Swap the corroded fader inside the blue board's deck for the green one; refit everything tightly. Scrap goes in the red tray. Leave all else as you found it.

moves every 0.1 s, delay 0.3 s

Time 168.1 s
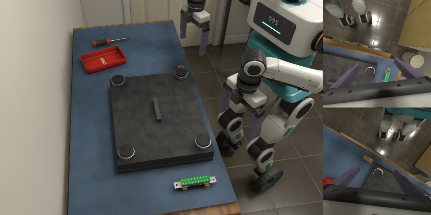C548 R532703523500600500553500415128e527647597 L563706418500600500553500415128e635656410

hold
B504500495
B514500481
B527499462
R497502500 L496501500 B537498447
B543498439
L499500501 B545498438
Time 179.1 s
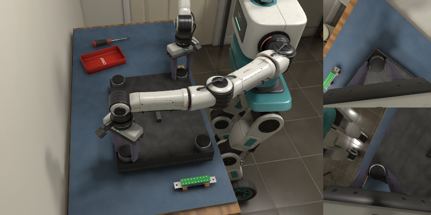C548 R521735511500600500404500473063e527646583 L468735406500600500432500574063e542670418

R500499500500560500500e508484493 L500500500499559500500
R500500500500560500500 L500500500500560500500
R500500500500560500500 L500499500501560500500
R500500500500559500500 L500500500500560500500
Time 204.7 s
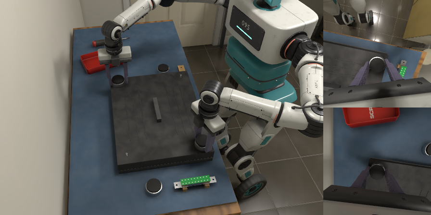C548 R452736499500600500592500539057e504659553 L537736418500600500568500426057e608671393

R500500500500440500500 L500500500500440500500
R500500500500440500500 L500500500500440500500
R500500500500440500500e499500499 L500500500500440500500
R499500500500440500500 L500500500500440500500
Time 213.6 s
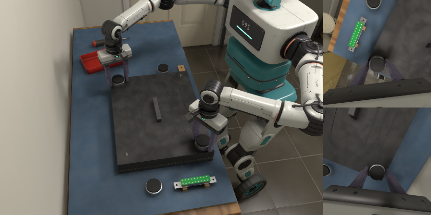C548 R452735499500600500402500479063e503663554 L537735418500600500447500585062e608669393

R500500500500559500500 L500500500500559500500
R500500500500560500500e501495500 L500500500500559500500
R500500500500560500500 L500500500500560500500
R500500500500560500500 L500500500500560500500
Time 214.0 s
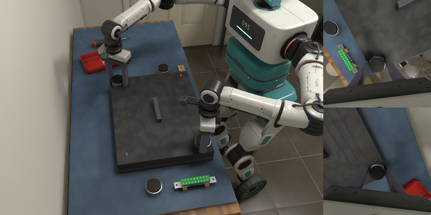C548 R452735499500600500422500563063e503663554 L537735418500600500533500594062e608669393

R500500500500560500500 L500500500500560500500
R500499500501560500500 L500500500500560500500e500500500
R500500500501560500500 L500500500500560500500
R500500500500560500500 L500500500500560500500
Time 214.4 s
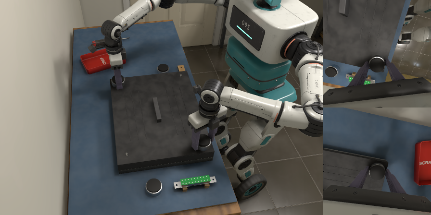C548 R452735499500600500501500600063e503661554 L537735418500600500594500533062e608670393

R500500500500559500500 L500500500500560500500
R500500500500559500500 L500500500500559500500e501497500
R500500500500560500500e502494497 L500500500500559500500
R501500500500558500491 L500500500499558500491
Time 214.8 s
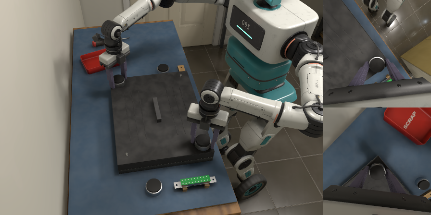C548 R452735499500600500579500562063e504660553 L537735418500600500585500447062e608671393

R500499500500546500500 L500500500499547500500
R500501500500528500500 L500500500500528500500
R501500500500492499500 L500500500500491500500
R501500500500458500500 L500500500500458500500
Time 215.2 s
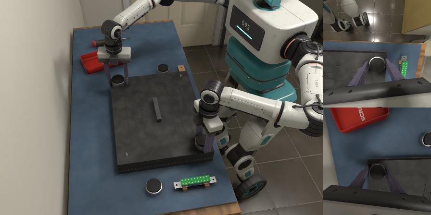C548 R452735499500600500598500481063e504658553 L537735418500600500515500401061e608670393

R500500500500443500495 L499500500500443500495
R500500500500440500500 L499500500500440500500
R500499500500440500500 L500500500500440500500e501496500
R500499500500440500500 L500500499500440500500
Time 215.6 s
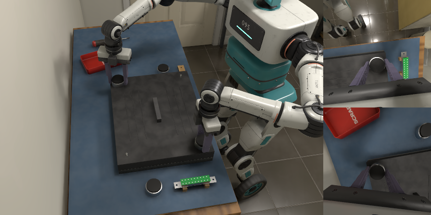C548 R452735499500600500600500506057e504659553 L537735418500600500540500408057e608670393

R500500500500440500500 L500500499500440500500
R500500500500440500500 L500500499500440500500
R500500500500440500500 L500500499500440500500
R500500500500440500500 L500500499500440500500
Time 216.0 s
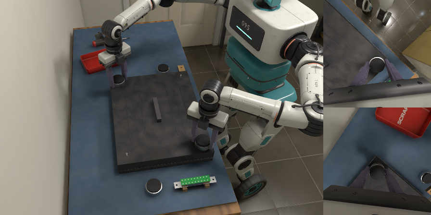C548 R452735499500600500557500582057e504661554 L537735418500600500597500474057e608669393

R500500500500440500500e500499500 L500500499500440500500e501497500
R500499499500440500500 L501500499500440500500
R500500499500440500500 L501500499500440500500
R500500499500440500500 L501500499500440500500
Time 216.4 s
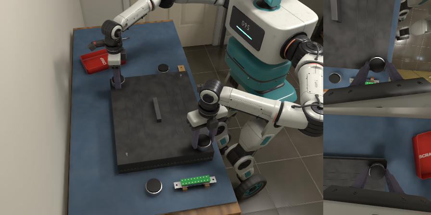C548 R452735500500600500472500596057e503661554 L537735418500600500581500559057e608669393

R500500499500440500500 L501500500500440500500
R500500499499440500500 L501500500500440500500e501497500
R500500499499440500500 L501500500500440500500
R500499499500440500500 L501500500500440500500
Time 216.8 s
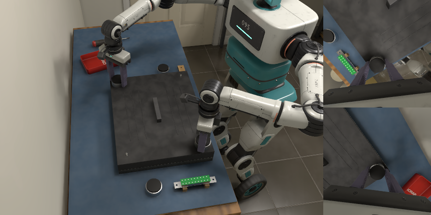C548 R452735500500600500407500538057e503663554 L537735418500600500504500600057e608669393

R500499499500440500500 L501500500500440500500
R501499499500440500500 L501500500500440500500e501496500
R501500499500440500500 L501500501500440500500
R501500499500440500500 L501500501500441500500
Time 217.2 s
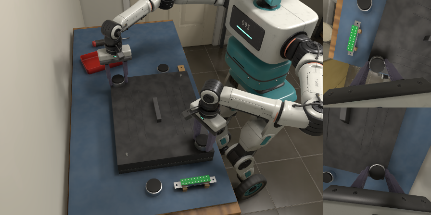C548 R452735500500600500413500451057e503664555 L537735418500600500424500565057e608669393

R501500499500440500500 L500500501500441500500
R501500499500442500510 L500500501500442500510
R501500499500454499506 L500500501501454500506
R501500499500468499500 L500500501501468500500
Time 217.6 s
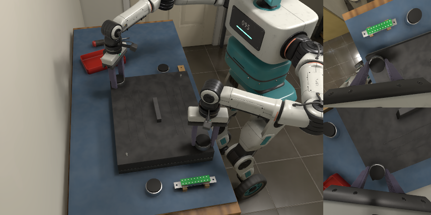C548 R452735500500600500483500401057e503665555 L537735418500600500402500482057e608668393

R501500499500483500500 L500500501500483500500
L500500500
hold
R500499501500500500500
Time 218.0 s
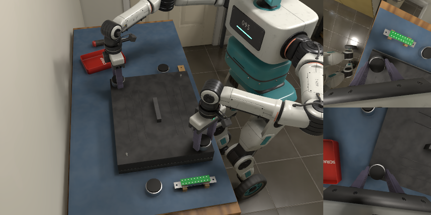C548 R452735499500600500543500410066e503666554 L537735418500600500430500429067e608668393

hold
R500500500
hold
hold
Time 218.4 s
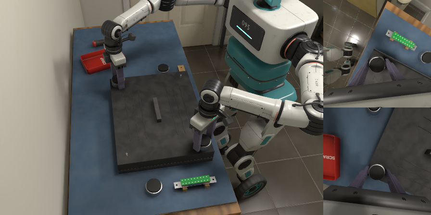C548 R452735499500600500545500411063e502665555 L537735418500600500431500428063e608668393

hold
R500500500500525500500 L500500500500525500500e501497500
R500500500500550500500e501496500 L500500500500550500500
R500500500500559500500 L500499500500559500500
R500500500500560500500 L500500500500559500500
R500500500500560500500 L500500500500560500500
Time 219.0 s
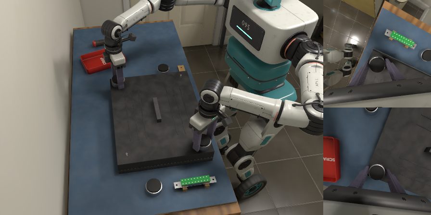C548 R452735499500600500521500402063e503665555 L537735418500600500415500448063e608667393

R500500500500560500500 L500500500500560500500
R500500500500560500500 L500500500500560500500e500500500
R500500500500560500500 L500500500500560500500
R500500500500560500500 L500500500500560500500
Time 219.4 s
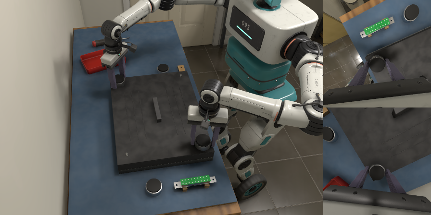C548 R452735499500600500437500423063e503664555 L537735418500600500406500533063e608669393

R500500500500560500500 L500501500500560500500
R499499500500560500500 L499500500500560500500e500500500
R500499500500560501500 L500500500500560500500
R500500500500560501500e500494500 L500500500500560500500
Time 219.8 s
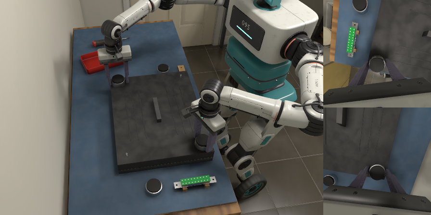C548 R452735499501600500400501501063e503663554 L537735418500600500467500595063e608669393

R500501500500560500500 L500500499500560500500
R500500500500560500500 L500500499500560500500
R500500500500559500500 L500500500500559500500e501497500
R500500500500559500500 L500500501500560500500
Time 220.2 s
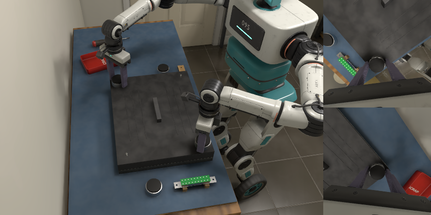C548 R452735499500600500439500579063e503662554 L537735418500600500554500584063e608669393

R500500500500560500500 L500499500500560500500
R500500500500560500500 L500500500500560499500
R500500500500558500485e502493497 L500500500500557500485
R500500500500546500500 L500500500500546500500
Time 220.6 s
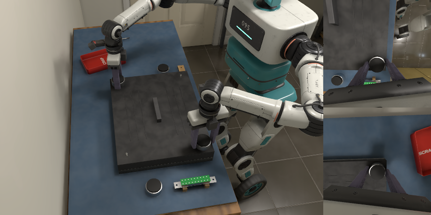C548 R452735499500600500523500597063e503661554 L537735418500600500599500510063e608669393

R500499500500528500500 L500500499500528500500
R500500500500492500500 L500500500500492500500
R500500500500458500500 L500500500500458500500
R500500500500443500500 L501500500500443500500
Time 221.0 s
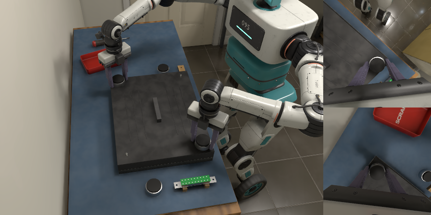C548 R452735499500600500583500555063e504659553 L537735418500600500580500440063e608670393

R500500500500440500500 L500500500500440500500e501495500
R500500500500440500500 L500500500500440500500
R500500500500440500500 L500500500500440500500
R500500499500440500500 L500500500500440500500
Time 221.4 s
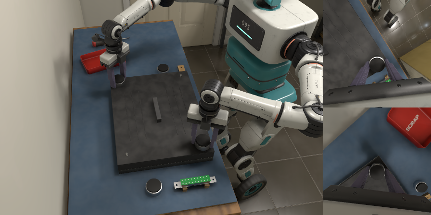C548 R452735499500600500538500592057e504660554 L537735418500600500600500495057e608669393

R500500499500440500500 L500500500500440500500
R500500499500440500500 L500500500501440500500
R500500499500440500500 L500500500501440500500e501496500
R500500499500440500500 L500500500500440500500
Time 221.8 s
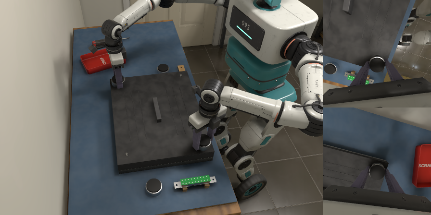C548 R452735500500600500452500588057e503662555 L537735418500600500566500575057e608669393

R500500499500440500500 L500500500500440500500
R500500499500440500500 L500500500501440500500
R500500499500439500500 L500500500500440500500
R500500499500439500500 L500500500500440500500
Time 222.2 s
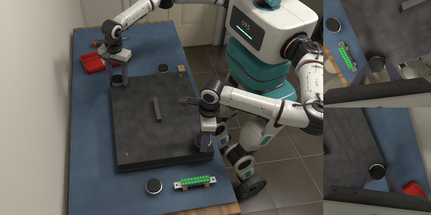C548 R452735500500600500401500517057e503663555 L537735418500600500482500598057e608668393

R501500499500440500500 L500500500500440501500e501496500
R501500499500440500500 L500500500500440501500
R501500499500440500500 L500500500500440500500
R501500499500440499500 L500500500501440500500
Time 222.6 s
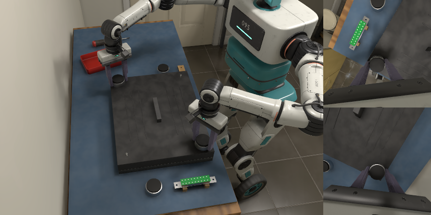C548 R452735500500600500426500433057e503664555 L537735418500600500412500547057e608668393

R501500500500443499500e501499500 L500500500500442500500
R501500500500454500500 L500500500500454500500
R500500500500468500500 L500500500500468500500
R500499500500483499500 L500499500500483500500
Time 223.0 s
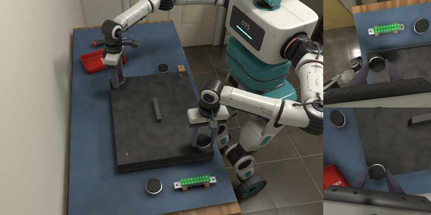C548 R452735499500600500506500400057e503665555 L537735418500600500408500461057e608668393

R500498500 L500498500
R501498500 L500497500
R501498500
hold
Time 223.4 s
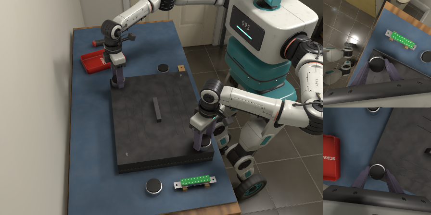C548 R452735499501600500545500411057e503665554 L537735418500600500431500428057e608668393

R500499500500500500500
R500498500 L500499500
R500493500 L500494500
R501488501500502500500 L501488498
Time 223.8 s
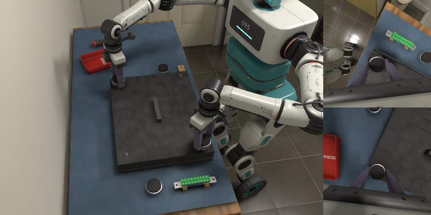C548 R452734499500600500545500411057e503665554 L537734418500600500431500428057e608668393

R503484508500510500500 L503484491500503500500
R506484517500521500500 L506484480500506500500
R510491528500535500500 L510491466500510500500
R514499536500545500500 L513499456500514500500e521499496
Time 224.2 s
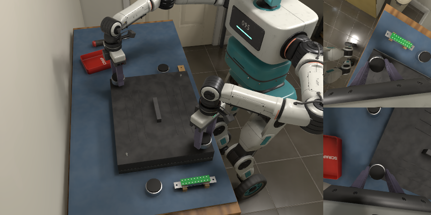C548 R453730501500600500539500408057e502662557 L538730416500600500429500429057e609666393

R516503540500549499500e499491552 L515503451500515500500
R516504540500551499500e502491547 L515502450499515500500
R515506538500551499500e504494542 L515503450499515500500
R514510534500551499500e506497537 L515507452499516500500
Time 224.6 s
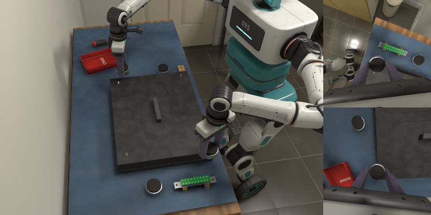C548 R458728515500600500479500402057e501658577 L543728399500600501418500443057e617666391

R510518524500551499500 L512516459499517500500
R506526514500550500500 L509528468499518500500
R502533507501544500500 L505536481499516500500
R500534502500536500500 L502538493500512500500
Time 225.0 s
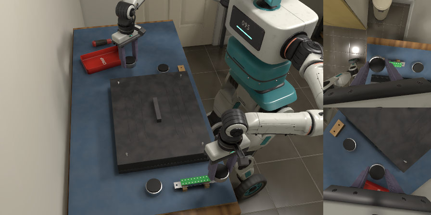C548 R464733529500600499417500444057e503656593 L549732379500600500407500464057e623668390

R500530500500523500500 L500532500500507500500
R500523500500512500500 L499524501
R500513500 L499513501
R500506500499501500517 L500505500500500501517
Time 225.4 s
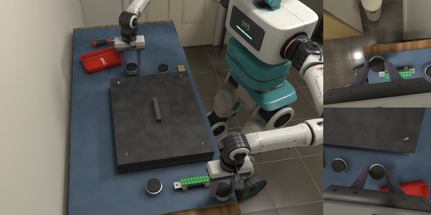C548 R464747531500600500400500494057e502661593 L550747374501600500402501482057e623673390

L500501500
R501501501500500500500
L500501500
R500500500
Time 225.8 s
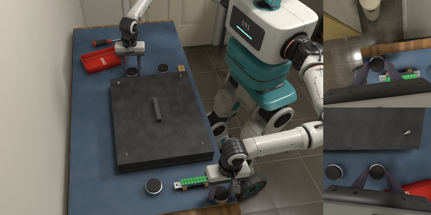C548 R464751531500600499400500498068e502663593 L550751374500600500402500483057e623674390

hold
hold
hold
R500484500e502489501 L500484500
R500466500500501500500 L500468500500503500500
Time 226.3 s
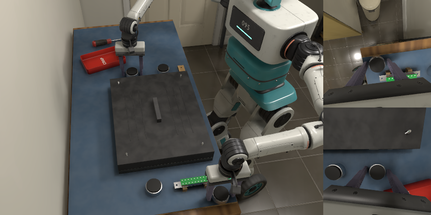C548 R464751531500600500400500498074e502663593 L550751374500600500402500483074e623674390

R500453500500508500500 L500456501500515500500
R499451503500516500460 L499452502500528499476
R493457514500521500500 L493454510500539499500
R488470528501524500500 L487463520500545500500
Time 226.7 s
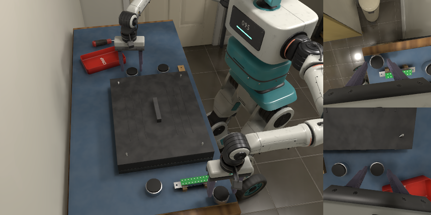C548 R464739531500600499400500503074e503657594 L550739374499600500400500492074e624671390

R483488540501524499500 L480479532500545500500
R480502547500522499500 L473494540500542500500e478492504
R478509550500521500500e508505524 L471501543500540500500e474495505
R478510550500520501500e507504521 L471501544500540500500e472498506
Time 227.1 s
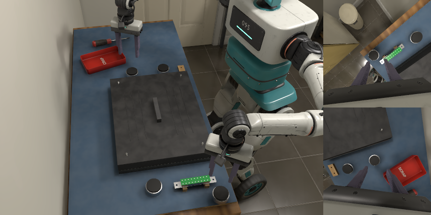C548 R460725541500600500407500536049e506653600 L545724382500600500415500552050e619666391

R478508549501520500500 L472502544500540500500e469498508
R478509550501520500500 L471502544500539500500
R479509550501520500500 L471501544501539500500
R479509550500520500500 L471500544501539500500
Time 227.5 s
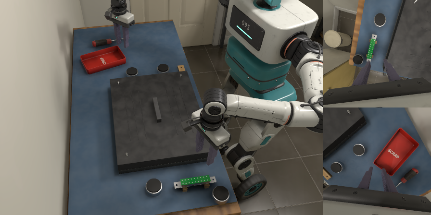C548 R450729563500600499423501563034e509655610 L532724401500600499460501592050e606664394

R479508549500521501500 L471501543500540500500
R479508547501520501500 L471502543500540501500
R483506538501515500500 L471501544501539501500
R488504527501511500500 L472501544501539500500
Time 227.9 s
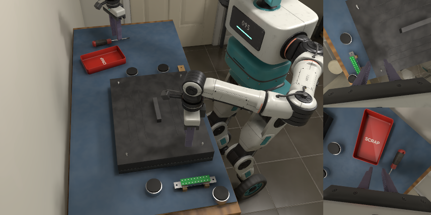C548 R441733585500600499446501584034e510660614 L520725420501600499518500598050e591664400

R493502514501506501500 L472501544500540500500
R497501505 L471501543500540501500
L471501542500539501500
R500500500500500500500 L474501540500537500500
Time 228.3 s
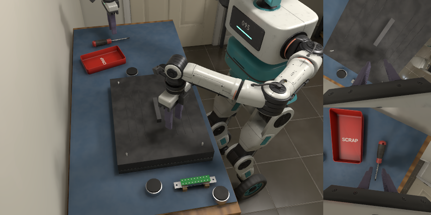C548 R436735597500600500462500592034e509662612 L507725439501600500571500571050e576665411

L480501531500528500500
L487501520500518501500
L493500509500510501500
L497500503
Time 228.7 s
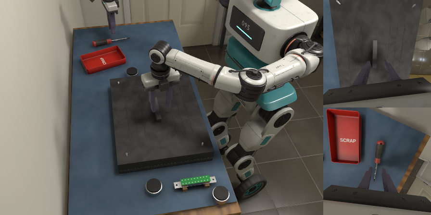C548 R435735598500600500462500592034e509662612 L496725456501600500597499526050e564665425

L499500501
hold
hold
hold
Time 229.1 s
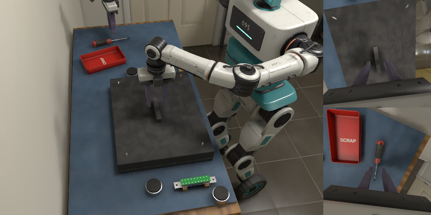C548 R435735598500600500462500592034e509662612 L494726459500600500598500517050e562665428

hold
R501511499 L500511500
R502523499 L500521501
R502529500500501500500e499507501 L500525501
R501527500 L500520500500501500460
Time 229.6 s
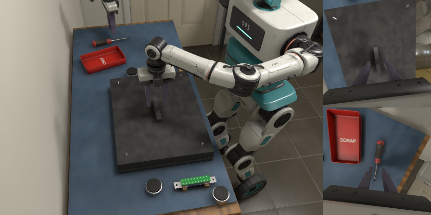C548 R436736597500600500462500592034e509663612 L495727459500600500598500518050e562666428

R501524500 L500513500500501500460
R501520500 L500505500500500500460
R500511500
L500500500500500500460
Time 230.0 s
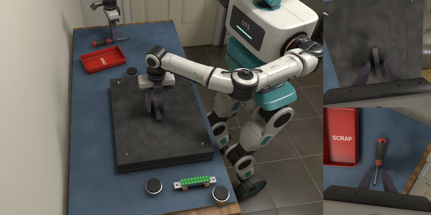C548 R436748597500600500462500593034e508666612 L495736459500600500599500517050e562670427

hold
R500500500500500500466 L500500500
hold
R500501500
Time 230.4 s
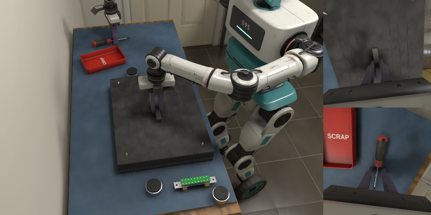C548 R436751597500600500462500593034e508667612 L495736459500600500599500517018e562670427

hold
hold
hold
hold
hold
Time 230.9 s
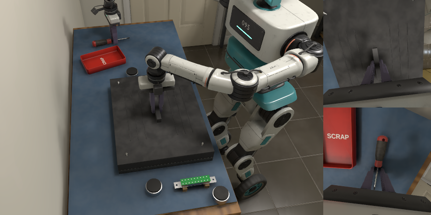C548 R436751597500600500462500593006e508668612 L495736459500600500599500517018e562670427

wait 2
R500486500
R500470500
R500456499500499500500
R502451498500497500500
R510452490498488503500
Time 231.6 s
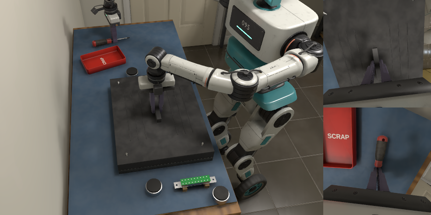C548 R436747597500600500462500593005e509665613 L495736459500600500599500517018e562670427

R518457482497477506500
R527465473494466507500
R532473466492460507500e525499530
R535477463488460508500
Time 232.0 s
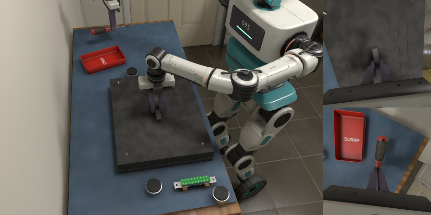C548 R439727594496600498451500587005e515658620 L495736459500600500599500517018e562670427

R535478462485462507500
R534479464482467507500
R531480466479473506500
R529480468476479504500
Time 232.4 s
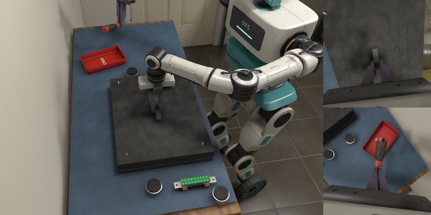C548 R453715580489597480412500547005e525660633 L495736459500600500599500517018e562670427

R527481470475483502500
R525482472474487501500
R523482474474490500500 L500498500
R522482476474492499500 L500486500
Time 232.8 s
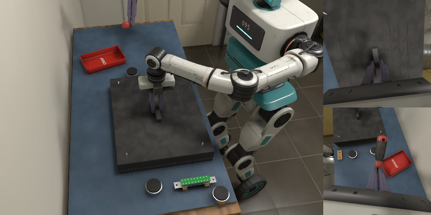C548 R466706566494585448401499510005e533667640 L495736459500600500599500517018e562670427

R521482478474493499500 L500473500
R521482480475494498500 L499460502
R522482481475495498500 L499455507
R521481481474495497500 L497465519501500501500
